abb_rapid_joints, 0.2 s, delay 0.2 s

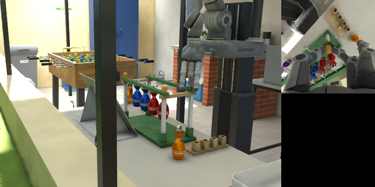R joints -5 27 32 134 -40 30 9, 378 220 280, 1 2 -100, 68 74 2, 18, tips 0 -21 175, 30 98 176, 0 20 177, -30 98 175. Torso joints 935. Base. Camera 1205 1333 551, -44 -87 -23, -89 45 1
MoveAbsJ [-4.8,26.6,32.3,133.6,-39.9,29.8,8.5], vmax, fine, tool0;
g_MoveTo 17.7;
Set_thumb [0.0,-21.3,174.7];
Set_index [30.3,97.7,175.7];
Set_middle [0.0,19.8,176.9];
Set_ring [-30.3,97.9,175.5];
Set_torso [935.0];
Set_base [0.0,0.0,0.0];

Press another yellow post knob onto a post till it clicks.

MoveAbsJ [-4.7,26.4,32.3,133.7,-39.8,29.6,8.6], vmax, fine, tool0;
g_MoveTo 40.3;
Set_thumb [0.0,-37.8,173.7];
Set_index [30.3,116.5,163.8];
Set_middle [0.0,27.2,176.5];
Set_ring [-30.3,81.0,182.1];
Set_base [0.1,0.0,0.0];
